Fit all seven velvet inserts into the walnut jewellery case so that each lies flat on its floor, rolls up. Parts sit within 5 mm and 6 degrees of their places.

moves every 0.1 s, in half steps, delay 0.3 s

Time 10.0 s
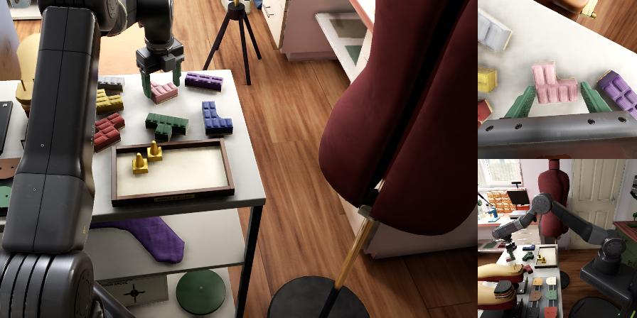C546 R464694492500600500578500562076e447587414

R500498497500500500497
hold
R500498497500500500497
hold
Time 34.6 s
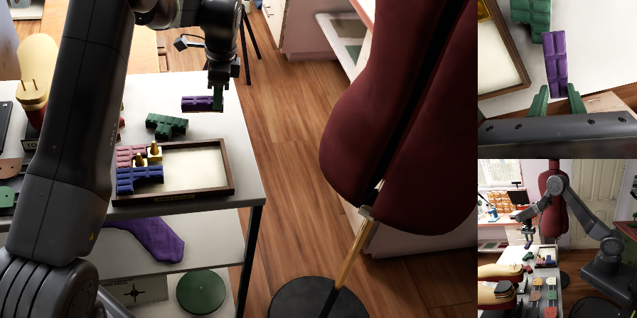C546 R500680463500600501501499600030e466566396

R501502395499488502500
R501506395500488500500
R501506408500490500500
R500504428500492500500
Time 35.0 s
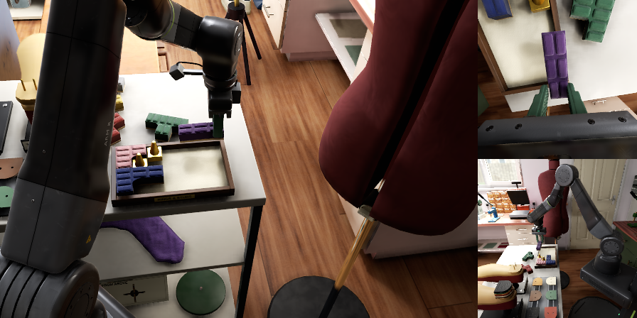C546 R501680440500600500491500600030e466556384

R501504452498494499500
R499502476
hold
R500500497
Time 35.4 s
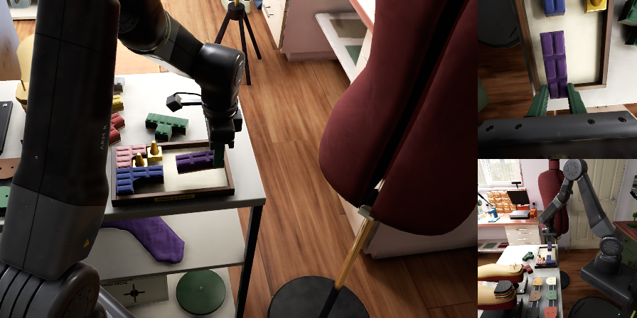C546 R501681420500600501484499599030e467549375

hold
hold
hold
hold
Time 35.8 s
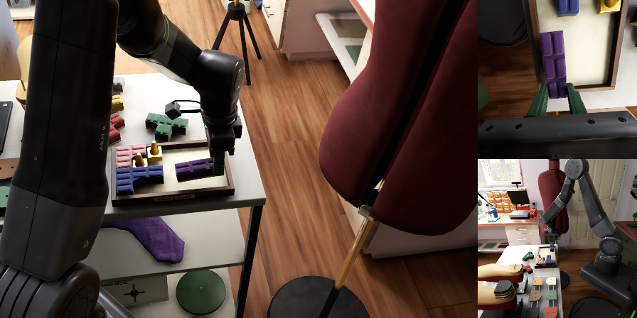C546 R501682417500600500482500598030e467549374

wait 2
R498500499
hold
R498498499
hold
R498500499
R500506500500498500500
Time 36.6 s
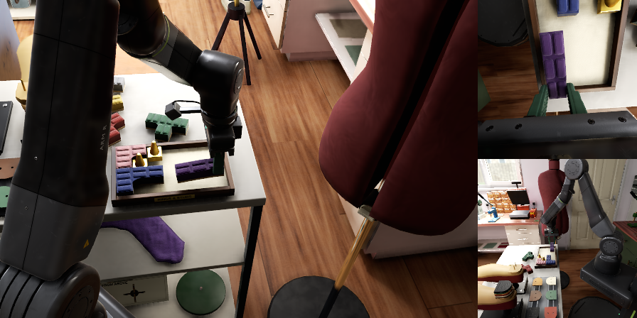C546 R501682418500600500482500598030e467549374

R500516500500496500500
R500530500502494501500
R500538497
R499532494500496500500
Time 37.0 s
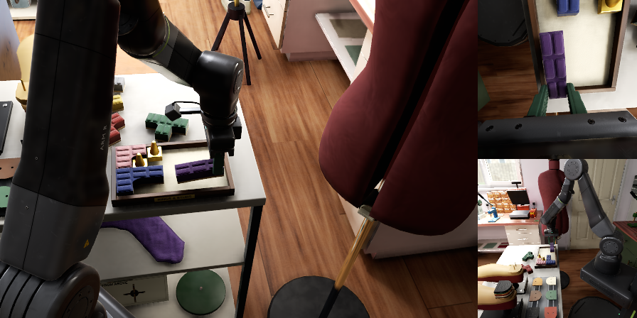C546 R501683418500600500481500598030e467549375

R496520492500496500500
R492508488500496500500
R489500488
R484498492
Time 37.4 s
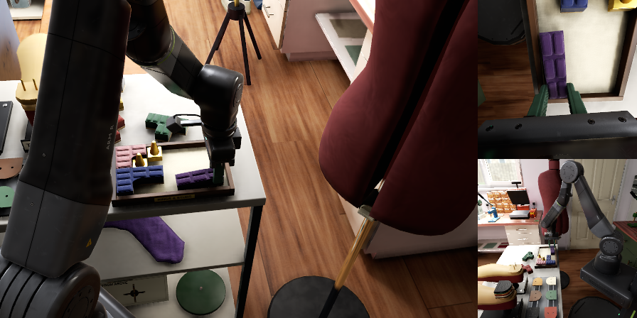C546 R501690418500600500478500598030e469553379

R479498493
R485498496
hold
hold
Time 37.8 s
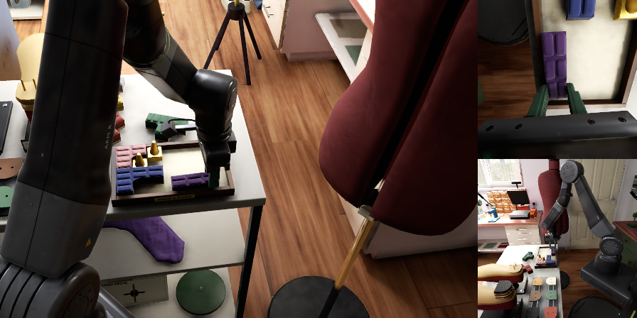C546 R499691416500600500477500597030e468553379

R490500497
R475500492
R452498489500504500500
R436498486500506500500
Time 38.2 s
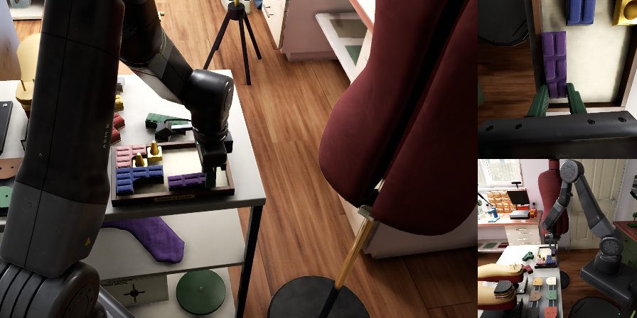C546 R497691415500600500477500597030e467552379

R436498486500506500500
R448498488500506500500
R466500490
R482502493502502501500
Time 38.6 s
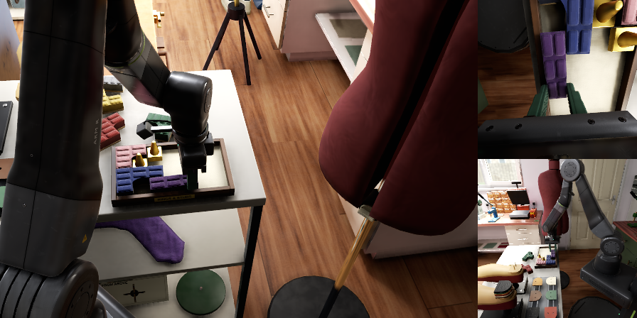C546 R486691413500600500480500598030e461551379

hold
hold
R500498497
hold
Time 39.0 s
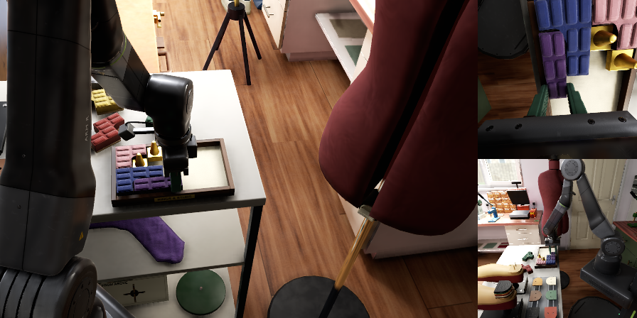C546 R480691412500600500482500598030e457550378

R498498499500500500540
R498500499500500500540
R500500497500500500540
R500498497500500500540
R501498498
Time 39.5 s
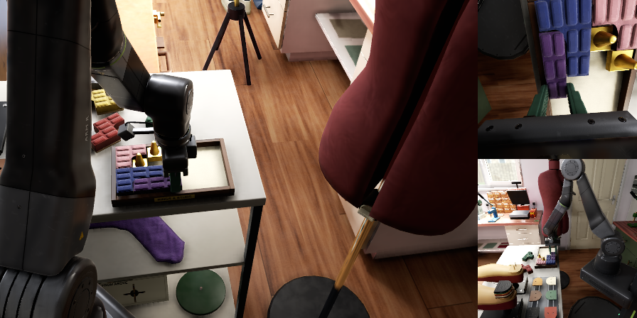C546 R479691412500600500482500598030e457549378

hold
hold
hold
R498496499
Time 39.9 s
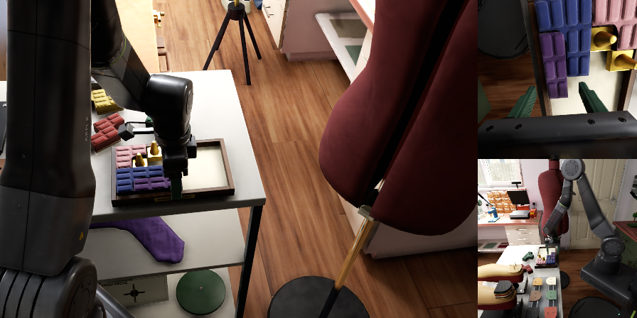C546 R479691412500600500482500598070e457549378

R496484502500498500500
R489470507500496500500
R472462524500490500500
R453462541500482500500
R434476557500476500500
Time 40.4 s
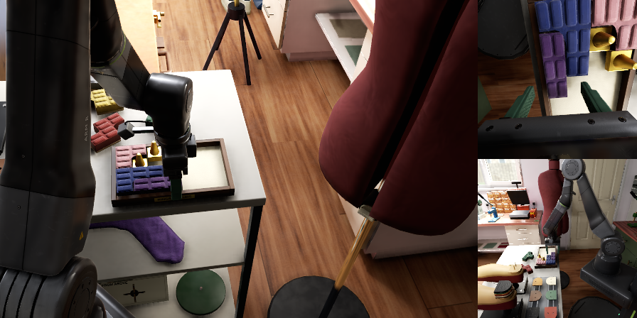C546 R479691412500600500482500598077e456549377

R424492567500474500500
R420500572500472500500
R422500573500470500500
R421498570502470501500
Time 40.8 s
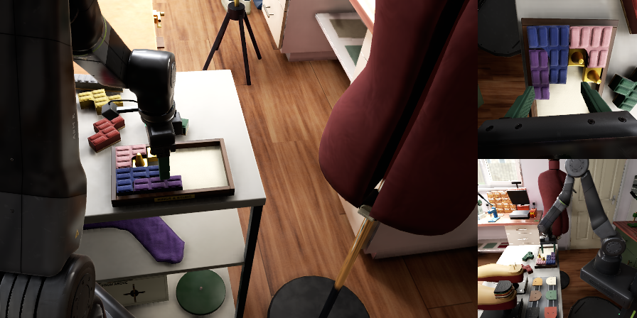C546 R470683421500600500470500595077e450547374

R423500569502472501500
R424502567502472501500
R429506564502474501500
R448510548502480501500
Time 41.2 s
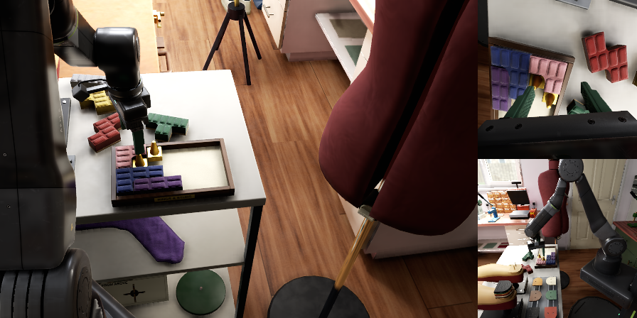C546 R452683437501600500450500586077e440551381

R467512530500488500500
R485508511
R496504502502498501500
R500502497
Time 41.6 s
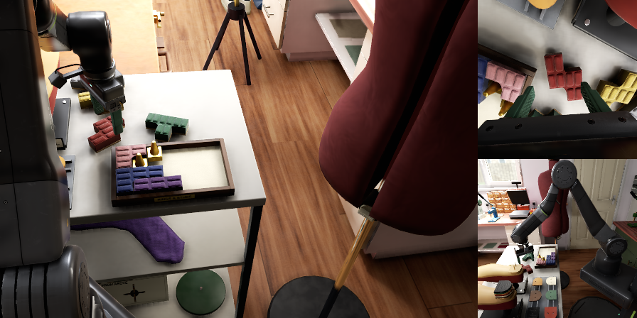C546 R437685450500600500434500575077e433557388

hold
hold
hold
R503510497
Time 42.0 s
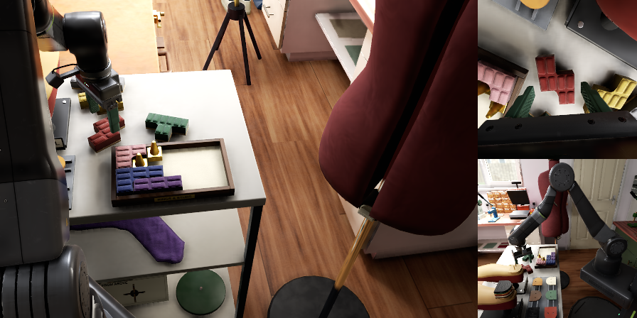C546 R435686452500600500432500574077e431559390

R503522497
R500528497
R500524497
R500518497
R501512498
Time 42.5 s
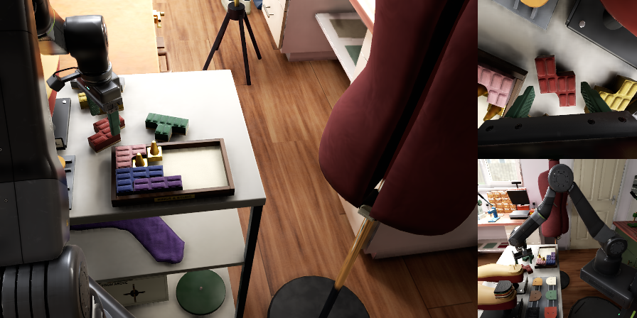C546 R436689452500600500432500574077e431560391

hold
R501500498
hold
hold
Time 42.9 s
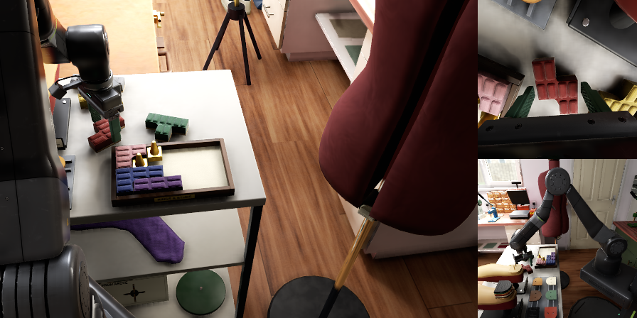C546 R435693452500600500432500574077e431563394

R500498497500500500497
hold
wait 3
R501498498500500500497
hold
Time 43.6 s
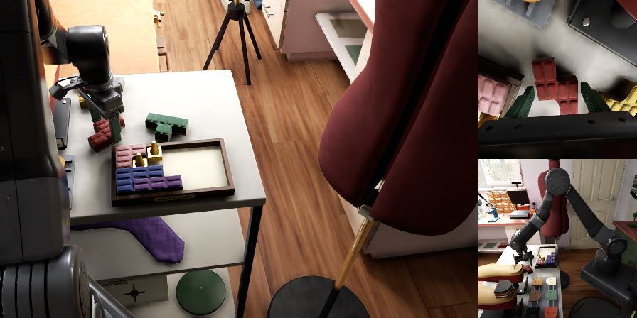C546 R435694452500600500432500574075e431563394

R500500497500500500497
hold
R500498497500500500497
hold
